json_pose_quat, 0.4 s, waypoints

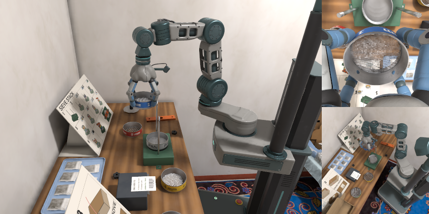R 500 104 1095, 1 0 -100, 50 87 1, 96, tips 0 -56 157, 58 0 157, 0 59 157, -57 0 157. Base. Camera 264 956 1529, 16 -87 -47, -98 -19 2
{"arm": {"position": [0.500, 0.104, 1.095], "rotation": [0.004, 0.256, 0.967, 0.002], "gripper": 0.096, "thumb": [0.000, -0.056, 0.157], "index": [0.058, 0.000, 0.157], "middle": [0.000, 0.059, 0.157], "ring": [-0.057, 0.000, 0.157]}, "base": [0.000, 0.000, 0.000]}

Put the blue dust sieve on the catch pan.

{"arm": {"position": [0.440, 0.093, 1.074], "rotation": [-0.001, 0.255, 0.967, -0.001], "gripper": 0.081, "thumb": [0.000, -0.032, 0.152], "index": [0.021, 0.000, 0.148], "middle": [0.001, 0.022, 0.149], "ring": [-0.022, 0.000, 0.149]}}
